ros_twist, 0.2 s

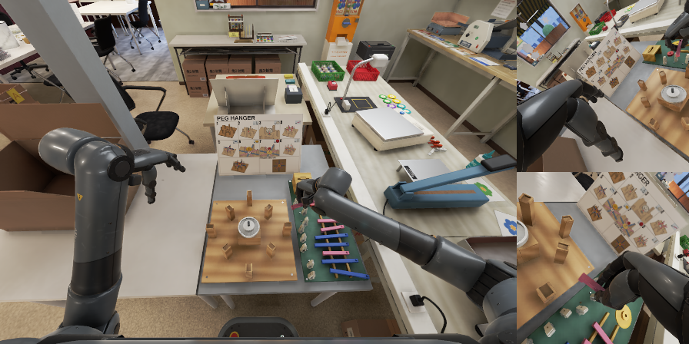R 528 -173 127, -14 -5 -99, 93 33 -14, 7, tips 17 35 124, 25 59 125, 6 58 125, -13 42 57. L 459 253 342, -1 1 -100, -94 34 1, 96, tips 17 13 122, 29 -106 123, 6 -107 125, -18 -107 121. Base. Head 0 49. Camera 128 0 759, 66 0 -75, 0 -100 0

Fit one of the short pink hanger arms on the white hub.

right_twist: {linear: {x: -0.036, y: 0.263, z: 0.032}, angular: {x: -0.14, y: 0.28, z: 0.92}}
right_gripper: {position: 0.000}
right_thumb: {thumb_x: 0.000, thumb_y: 0.000, thumb_z: 0.000}
right_index: {index_x: 0.000, index_y: 0.000, index_z: 0.000}
right_middle: {middle_x: 0.000, middle_y: 0.000, middle_z: 0.000}
right_ring: {ring_x: 0.000, ring_y: 0.000, ring_z: 0.000}
left_twist: {linear: {x: 0.000, y: 0.000, z: 0.000}, angular: {x: 0.00, y: 0.00, z: 0.00}}
left_gripper: {position: 0.096}
left_thumb: {thumb_x: 0.000, thumb_y: 0.000, thumb_z: 0.000}
left_index: {index_x: 0.000, index_y: 0.000, index_z: 0.000}
left_middle: {middle_x: 0.000, middle_y: 0.000, middle_z: 0.000}
left_ring: {ring_x: 0.000, ring_y: 0.000, ring_z: 0.000}
cmd_vel: {linear: {x: 0.000, y: 0.000}, angular: {z: 0.00}}
head: {pan: 0.00, tilt: 0.00}
